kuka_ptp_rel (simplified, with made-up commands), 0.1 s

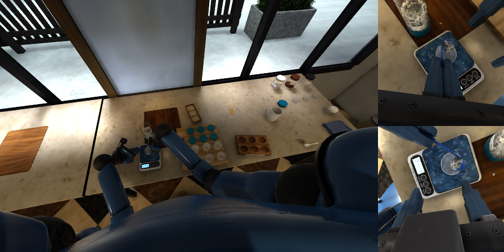R joints -36 15 86 17 -84 -43, 461 139 159, 7 41 -91, 98 -18 0, 66. L joints 22 -10 109 35 -79 113, 467 233 157, 51 -41 -76, -69 -72 -8, 6. Torso joints 770. Base. Head -10 57. Camera 99 -12 922, 53 -10 -84, -18 -98 0

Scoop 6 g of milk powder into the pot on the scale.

R: PTP_REL {A1 0.00, A2 0.04, A3 -0.08, A4 0.00, A5 0.02, A6 0.00}
L: PTP_REL {A1 2.75, A2 -0.43, A3 -2.58, A4 5.17, A5 1.13, A6 -4.68}
L: GRIP(0.0)
